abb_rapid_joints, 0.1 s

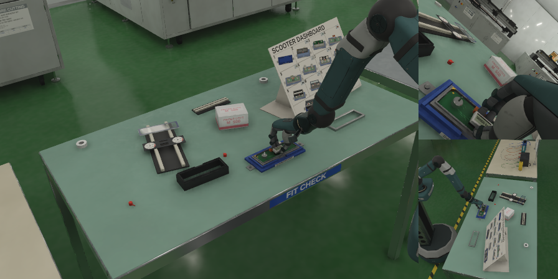R joints 13 49 109 -25 3, 646 -115 43, 18 -1 -98, 95 -26 18, 15, tips 15 31 124, 24 61 126, 7 61 125. Torso joints 662. Base. Camera -6 873 871, 58 -59 -56, -74 -67 -7
MoveAbsJ [12.7,48.6,109.2,-25.1,3.2], vmax, fine, tool0;
g_MoveTo 14.8;
Set_thumb [15.2,31.0,124.2];
Set_index [24.1,60.6,125.8];
Set_middle [6.7,61.0,125.2];
Set_torso [661.7];
Set_base [0.0,0.0,0.0];

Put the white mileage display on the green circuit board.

g_MoveTo 15.0;
Set_thumb [15.2,30.0,124.2];
Set_index [24.1,61.6,125.8];
Set_middle [6.7,62.0,125.2];
Set_base [-0.2,0.0,0.0];
